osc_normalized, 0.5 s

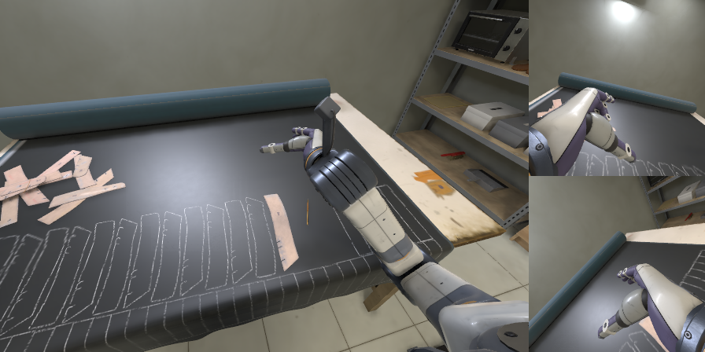R 536 -160 253, 76 55 -34, 56 -82 -10, 96, tips 15 -12 123, 21 106 124, 4 106 125, -13 107 122, -28 104 102. L 501 403 282, 44 -74 -51, -89 -33 -30, 72, tips 15 12 123, 15 -105 124, 6 -43 77, -10 -39 70, -22 -38 63. Base. Head -14 43. Camera 131 -19 536, 71 -17 -68, -23 -97 0

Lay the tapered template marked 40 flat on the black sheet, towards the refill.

[0.000, 0.000, 0.000, 0.000, 0.000, 0.000, -1.00, 0.000, 0.000, 0.000, 0.000, 0.000, 0.000, 0.000, 0.000, 0.000, 0.000, 0.000, 0.000, 0.000, 0.000, 0.000, 0.282, 0.062, -0.264, 0.306, 0.080, 0.023, 0.23, 0.002, -0.148, -0.062, 0.001, 0.160, -0.083, 0.000, 0.000, 0.000, 0.000, -0.004, -0.013, 0.000, -0.003, -0.008, 0.000, 0.000, 0.000, 0.000, 0.000]
